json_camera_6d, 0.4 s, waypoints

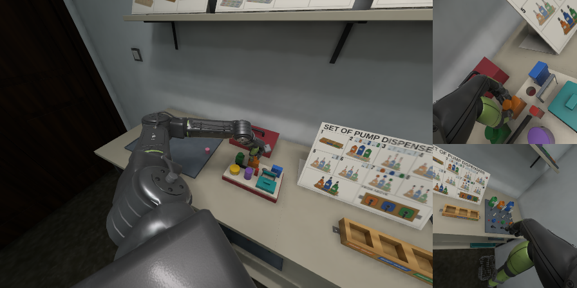R 443 227 -72, -1 76 65, 85 -34 41, 96, tips 15 -12 123, 21 106 124, 4 106 125, -13 107 122, -28 104 102. L 182 66 691, 0 76 65, -76 42 -49, 16, tips 15 -30 124, 24 -62 126, 6 -60 125, -10 -41 58, -21 -40 53. Base. Head 58 40. Camera 590, 0 -76 -65
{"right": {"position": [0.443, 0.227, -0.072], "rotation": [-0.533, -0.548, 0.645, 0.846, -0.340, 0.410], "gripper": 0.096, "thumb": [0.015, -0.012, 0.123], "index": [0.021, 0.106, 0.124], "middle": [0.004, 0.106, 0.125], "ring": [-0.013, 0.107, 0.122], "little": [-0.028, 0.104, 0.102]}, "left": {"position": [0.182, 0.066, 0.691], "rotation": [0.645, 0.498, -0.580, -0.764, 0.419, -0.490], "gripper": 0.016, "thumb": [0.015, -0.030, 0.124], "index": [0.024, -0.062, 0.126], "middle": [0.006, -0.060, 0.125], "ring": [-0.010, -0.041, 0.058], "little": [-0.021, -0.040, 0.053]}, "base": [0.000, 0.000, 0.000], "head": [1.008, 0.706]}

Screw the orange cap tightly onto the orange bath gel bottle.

{"right": {"position": [0.443, 0.227, -0.072], "rotation": [-0.533, -0.547, 0.645, 0.846, -0.341, 0.410], "gripper": 0.096, "thumb": [0.015, -0.012, 0.123], "index": [0.021, 0.106, 0.124], "middle": [0.004, 0.106, 0.125], "ring": [-0.013, 0.107, 0.122], "little": [-0.028, 0.104, 0.102]}, "left": {"position": [0.183, 0.066, 0.693], "rotation": [0.090, 0.647, -0.757, -0.996, 0.060, -0.067], "gripper": 0.001, "thumb": [0.016, -0.047, 0.119], "index": [0.023, -0.052, 0.123], "middle": [0.006, -0.054, 0.122], "ring": [-0.011, -0.043, 0.056], "little": [-0.022, -0.042, 0.051]}, "base": [0.000, 0.000, 0.000], "head": [1.007, 0.706]}
